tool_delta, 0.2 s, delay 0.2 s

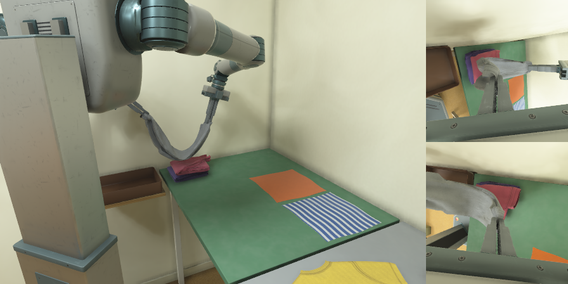R -35 364 1364, -30 95 -8, 86 31 40, 4. L -322 301 1291, 65 71 29, 64 -71 30, 4. Base. Camera 1414, -1 33 94, 100 3 0

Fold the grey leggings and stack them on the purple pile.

R489516518500500501496 L491495524500499501496 B500500500
